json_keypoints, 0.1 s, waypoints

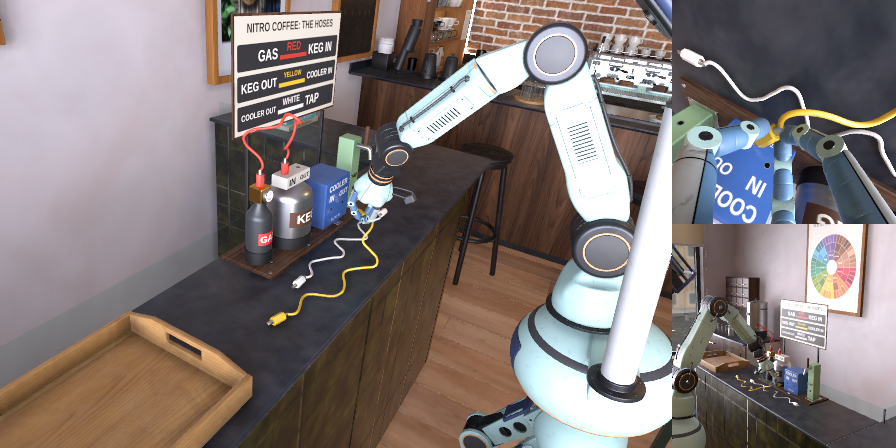R 500 -31 993, 32 -29 -90, 24 94 -22, 7, tips 0 -24 145, 4 1 146, -6 2 147. Base. Camera 100 996 1538, 37 -81 -46, -88 -46 9
{"arm": {"points": [462.0, 4.1, 1101.2, 497.0, -43.8, 996.1, 503.7, -18.1, 990.1], "thumb": [0.0, -24.2, 145.3], "index": [4.1, 1.1, 146.1], "middle": [-6.1, 1.9, 146.6]}, "base": [0.0, 0.0, 0.000]}

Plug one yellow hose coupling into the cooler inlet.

{"arm": {"points": [471.6, -7.0, 1099.8, 514.8, -56.6, 997.1, 511.7, -14.5, 984.8], "thumb": [0.0, -3.0, 135.3], "index": [-24.3, -14.3, 121.2], "middle": [23.8, -14.0, 121.2]}, "base": [-0.5, -0.1, 0.000]}
